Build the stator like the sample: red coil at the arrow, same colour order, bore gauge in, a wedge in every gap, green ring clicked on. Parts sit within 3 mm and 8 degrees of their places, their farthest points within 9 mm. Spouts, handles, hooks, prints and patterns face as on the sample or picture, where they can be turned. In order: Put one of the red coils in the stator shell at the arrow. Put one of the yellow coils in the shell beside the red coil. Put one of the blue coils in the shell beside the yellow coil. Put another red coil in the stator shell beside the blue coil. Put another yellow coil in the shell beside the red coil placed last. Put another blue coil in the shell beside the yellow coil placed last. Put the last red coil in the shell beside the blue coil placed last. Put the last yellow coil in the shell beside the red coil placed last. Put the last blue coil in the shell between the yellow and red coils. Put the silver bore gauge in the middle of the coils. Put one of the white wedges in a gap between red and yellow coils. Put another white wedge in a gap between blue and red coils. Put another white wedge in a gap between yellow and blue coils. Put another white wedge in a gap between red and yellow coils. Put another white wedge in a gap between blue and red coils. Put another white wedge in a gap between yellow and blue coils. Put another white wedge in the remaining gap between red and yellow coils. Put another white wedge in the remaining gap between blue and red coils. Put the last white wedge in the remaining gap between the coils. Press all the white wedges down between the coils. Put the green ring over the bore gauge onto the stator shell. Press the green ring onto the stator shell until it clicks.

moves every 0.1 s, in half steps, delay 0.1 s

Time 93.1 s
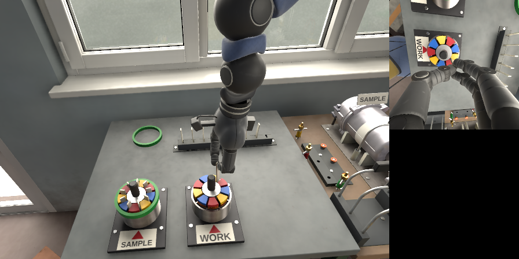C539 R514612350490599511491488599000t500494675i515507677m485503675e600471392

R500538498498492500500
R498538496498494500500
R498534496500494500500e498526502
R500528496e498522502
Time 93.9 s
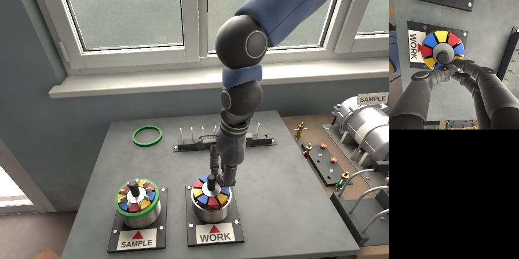C539 R514623351489599509486489598000t500494674i515507677m485503675e599478393

Rt500516492
hold
hold
R500500496500496500500t500508496i500489495m500494497
R500498496502492500500t500500499i500499500m500499500
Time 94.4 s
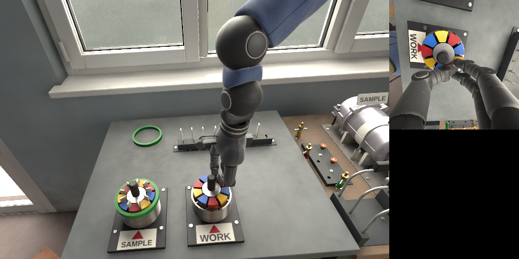C539 R514623351489599509485489598000t500494674i515507677m485503675e600478393

R500496496502490498500t500499500i500501500m500502500
R498494496502490498500t500498500i500503500m500503500
R498482496t500497500i500503500m500504500
R500464498t500492501i500508500m500508501
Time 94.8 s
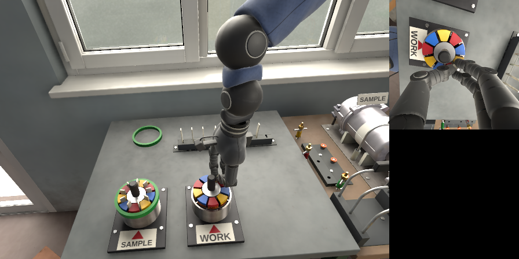C539 R514621351489599510479488597000t500491675i515511678m485506676e599477393

R502444502498504500500t500490501i500508500m500509502
R506436508498514500500i500506500m500508502
R517452523496532500500t500496501i500502500m500505501
R525476539494550500500m500503501e550488498
